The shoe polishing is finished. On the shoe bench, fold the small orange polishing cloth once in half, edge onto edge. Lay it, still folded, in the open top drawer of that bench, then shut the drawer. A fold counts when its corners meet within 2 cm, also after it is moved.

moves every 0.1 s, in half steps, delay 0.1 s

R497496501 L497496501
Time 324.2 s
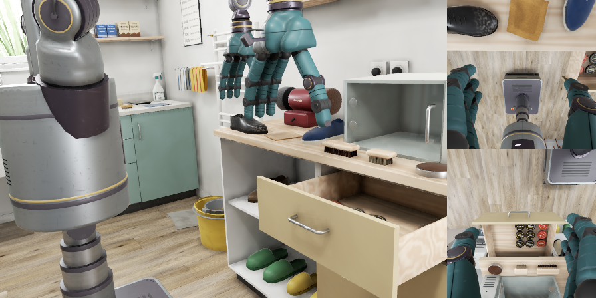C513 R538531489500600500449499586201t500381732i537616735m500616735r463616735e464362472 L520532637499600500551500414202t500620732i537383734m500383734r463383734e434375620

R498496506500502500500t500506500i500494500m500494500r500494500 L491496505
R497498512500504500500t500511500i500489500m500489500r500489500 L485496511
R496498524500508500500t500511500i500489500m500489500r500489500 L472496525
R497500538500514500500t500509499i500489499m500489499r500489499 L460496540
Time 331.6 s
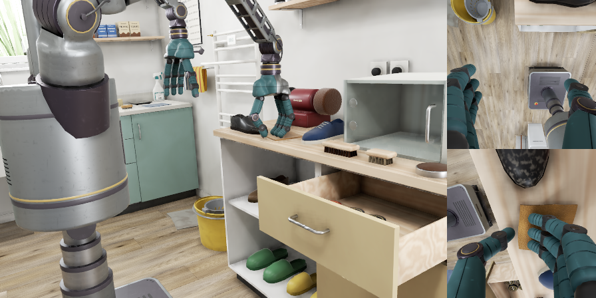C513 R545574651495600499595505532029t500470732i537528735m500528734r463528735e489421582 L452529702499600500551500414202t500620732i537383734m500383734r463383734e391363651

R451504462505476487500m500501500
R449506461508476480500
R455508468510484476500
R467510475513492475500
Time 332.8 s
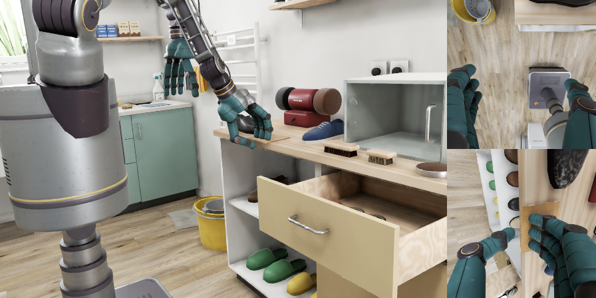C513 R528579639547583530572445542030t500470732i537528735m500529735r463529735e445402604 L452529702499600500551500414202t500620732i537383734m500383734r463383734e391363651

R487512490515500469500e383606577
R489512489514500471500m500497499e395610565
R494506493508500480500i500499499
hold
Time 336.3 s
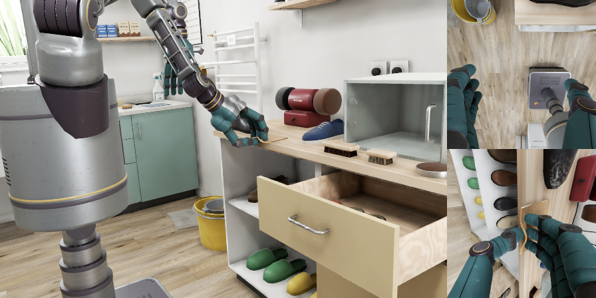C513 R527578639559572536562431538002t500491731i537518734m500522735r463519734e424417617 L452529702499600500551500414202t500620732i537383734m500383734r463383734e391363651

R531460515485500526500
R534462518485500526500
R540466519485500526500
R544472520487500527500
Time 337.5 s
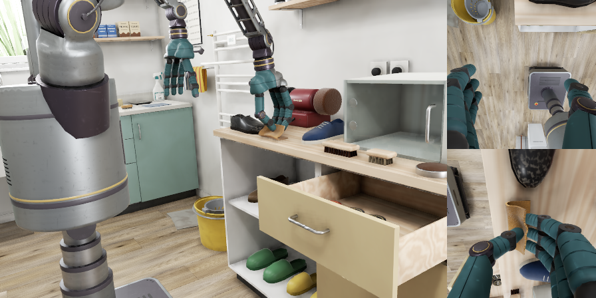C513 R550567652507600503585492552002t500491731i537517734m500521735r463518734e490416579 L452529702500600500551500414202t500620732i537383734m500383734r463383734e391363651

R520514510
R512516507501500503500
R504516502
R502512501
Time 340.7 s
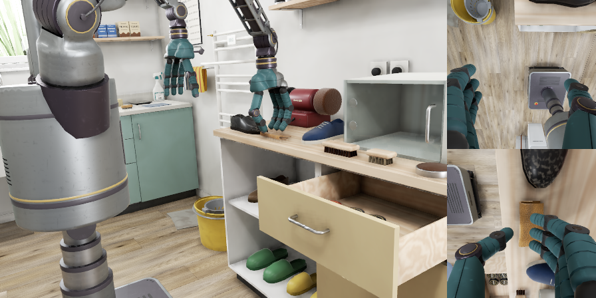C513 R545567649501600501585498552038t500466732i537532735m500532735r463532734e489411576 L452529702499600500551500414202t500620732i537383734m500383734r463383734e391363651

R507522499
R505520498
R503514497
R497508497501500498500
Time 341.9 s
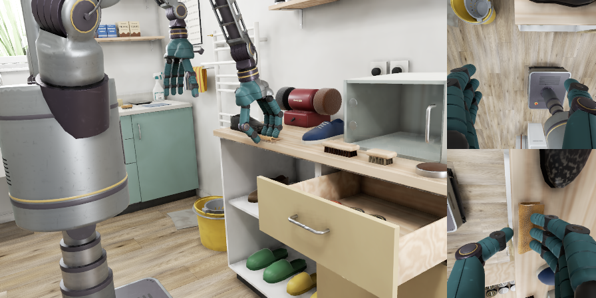C513 R535575643521597514583475550038t500466732i537533735m500533735r463533735e476399582 L452529702499600500551500414202t500620732i537383734m500383734r463383734e391363651

R476514486513500473500i500498499r500498499
R478514486514500471500
R481514488512500470500m500498499e367564605
R483514489513502469500r500498499
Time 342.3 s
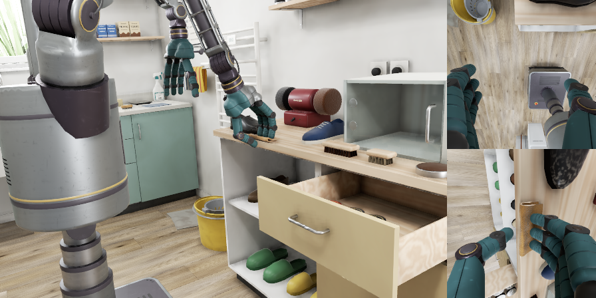C513 R531578641540588526575452545038t500466732i537532734m500533735r463533735e452400600 L452529702499600500551500414202t500620732i537383734m500383734r463383734e391363651

R485514489515502469500r500497499
R487514490516502468500
R489514491516502468500m500498500
R490514492516500468500r500498500
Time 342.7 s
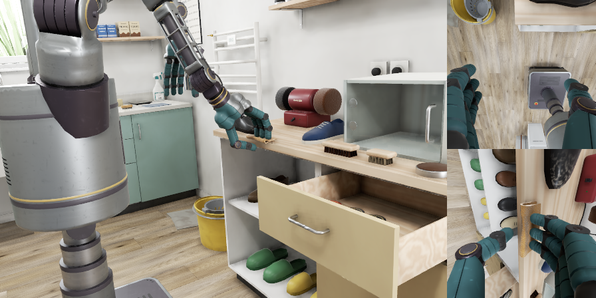C513 R529580639557573536563432537038t500466732i537532734m500532734r463532734e427418617 L452529702499600500551500414202t500620732i537383734m500383734r463383734e391363651

R490514494516500468500i500499500
R490514494517500470500
R492508494511500479500e444596516
Re469546507
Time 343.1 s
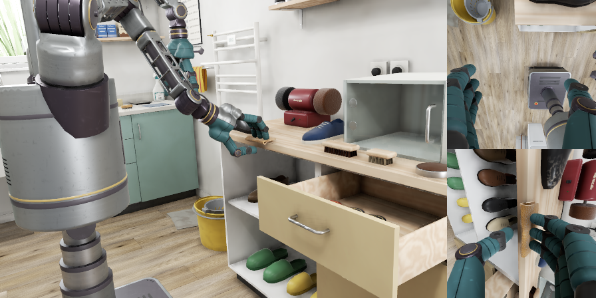C513 R527582638573552545545415527037t500466732i537532734m500531735r463532735e405447626 L452529702499600500551500414202t500620732i537383734m500383734r463383734e391363651

R499502497
hold
hold
hold
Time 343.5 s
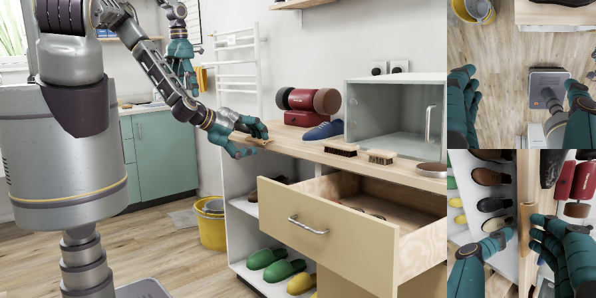C513 R527582638574550545542413526037t500466732i537532734m500531734r463531734e404448626 L452529702499600500551500414202t500620732i537383734m500383734r463383734e391363651

Rt500505500i500495500m500495500r500495500
Ri500496500
Rt500505500i500495500m500495500r500495500
Rt500505500i500495500m500494500r500494500
Rt500505500i500494500m500494500r500494500
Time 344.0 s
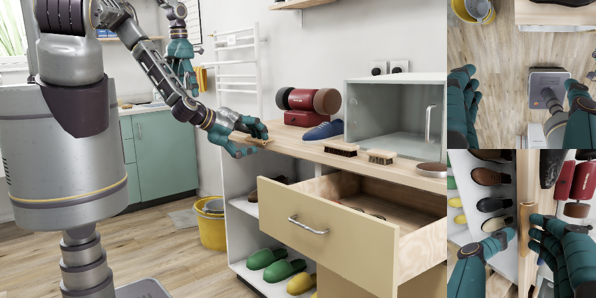C513 R527582638574550545542413526030t500470732i537529735m500529735r463529735e404448627 L452529702499600500551500414202t500620732i537383734m500383734r463383734e391363651

Rt500505500i500494499m500493499r500493499
Rt500505500i500493499m500497499r500497499
Rt500505500i500493499m500498499
Rt500505500i500498499
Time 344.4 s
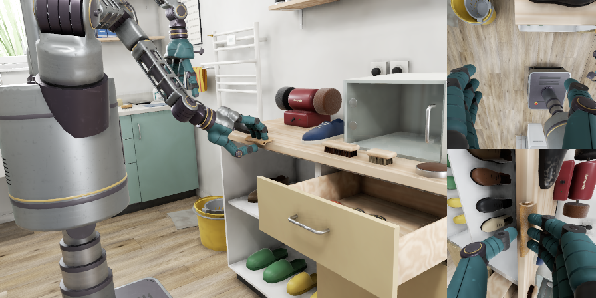C513 R527581638574549545542413526023t500475732i537527735m500527736r463527736e403448627 L452529702499600500551500414202t500620732i537383734m500383734r463383734e391363651

Rt500505500
Rt500505500
Rt500505500
Rt500505500i500498499
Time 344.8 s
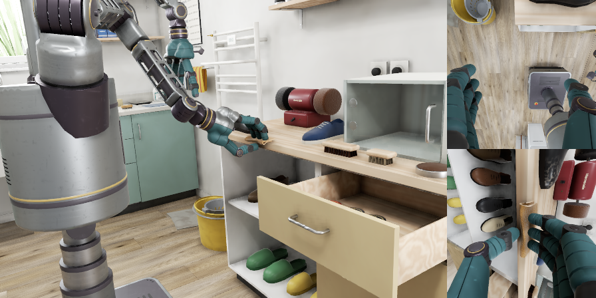C513 R527581638574549545542413526018t500481732i537528735m500528736r463528736e403448627 L452529702499600500551500414202t500620732i537383734m500383734r463383734e391363651

Rt500505500
Rt500506500
Rt500506500
Rt500506500i500498500
Rt500503499
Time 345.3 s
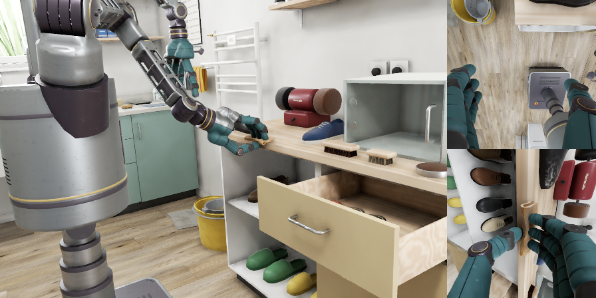C513 R527581638574550545542413526013t500487733i537528735m500529736r463528736e403448626 L452529702499600500551500414202t500620732i537383734m500383734r463383734e391363651

Rt500505497i500496499m500494498r500494498
Rt500506497i500495499m500492498r500493498
hold
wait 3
R499500497498500506500
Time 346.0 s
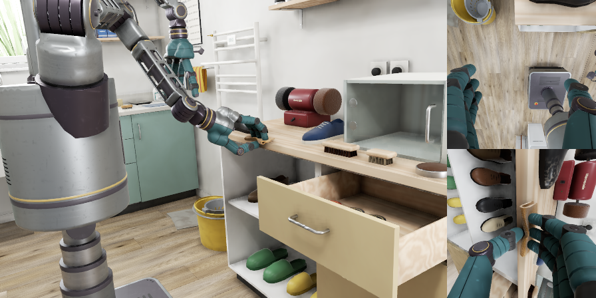C513 R527581638574549545542413526011t500489732i537527735m500529736r463527735e403448627 L452529702499600500551500414202t500620732i537383734m500383734r463383734e391363651

R499496497494500510500
R499490497490500518500
R501482498486500522500
R501476498484500528500m500493498e557392472
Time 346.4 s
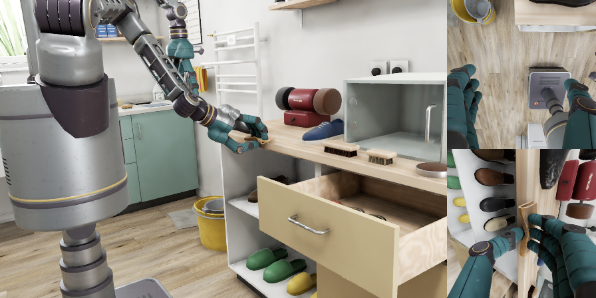C513 R527580638571555543547417529010t500490732i537526735m500529736r463526735e407441625 L452529702499600500551500414202t500620732i537383734m500383734r463383734e391363651

R503470499483500530500e571384460
R503468497482500532500i500498499e595372444
R504466495482498532500
R508464490483498530500
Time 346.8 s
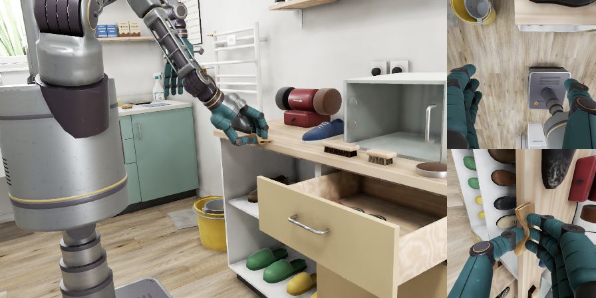C513 R527576638558573536562432538005t500491731i537524734m500525735r463522734e421417618 L452529702499600500551500414202t500620732i537383734m500383734r463383734e391363651

R513462484484496528500t500503499
R517462479484494528500
R522460472486492524500
R526460468488492523500
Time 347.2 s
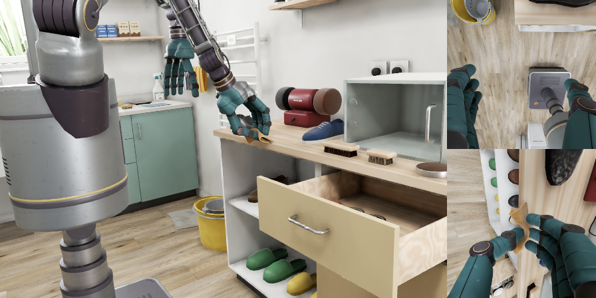C513 R529569634540588525573453549005t500491731i537523734m500525735r463521734e451390593 L452529702499600500551500414202t500620732i537383734m500383734r463383734e391363651

R525464465489490521500
R530466458490488520500e631476362
R531468452488486519500e615490368
R532470440488482519500e604502374
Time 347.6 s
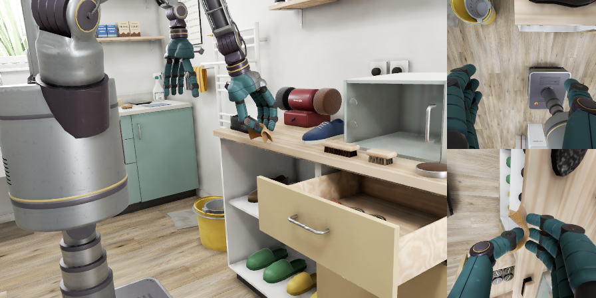C513 R534563626526595518575469559005t500491731i537523734m500525735r463521734e474383567 L452529702499600500551500414202t500620732i537383734m500383734r463383734e391363651

R538474425487476521500e588508387
R540478415487474521500e581516393
R539480412486472518500
R540484408485472515500
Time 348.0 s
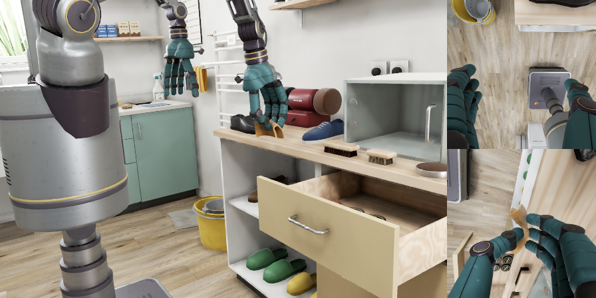C513 R540558612513599511567484572005t500491731i537523734m500525735r463521734e486383551 L452529702499600500551500414202t500620732i537383734m500383734r463383734e391363651

R540488408485470515500
R539492406486470514500
R539496406485470509500
R539498406484468506500
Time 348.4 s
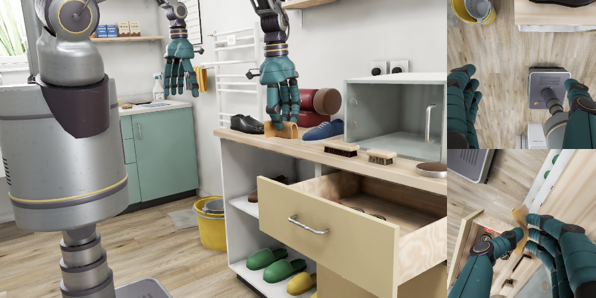C513 R549556592501600501550499587005t500491731i537523734m500525735r463521734e496387535 L452529702499600500551500414202t500620732i537383734m500383734r463383734e391363651

R539500406482468506500
R537502405483468504500
R537502405483468504500
R539502406483470504500
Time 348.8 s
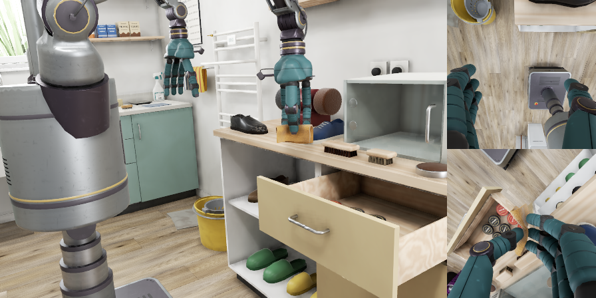C513 R559556569497599488523513596005t500491731i537523734m500525735r463521734e501391526 L452529702499600500551500414202t500620732i537383734m500383734r463383734e391363651

R542502405482470501500
R542506405483470499500
R546508406482470497500
R548510405481470494500
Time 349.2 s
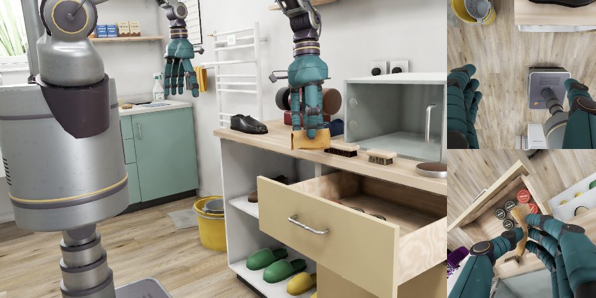C513 R567557551499597477503523597005t500491731i537523734m500525735r463521734e503393523 L452529702499600500551500414202t500620732i537383734m500383734r463383734e391363651

R548512405481470494500
R548512405481470494500
R550510406483470495500
R548510405483470493500
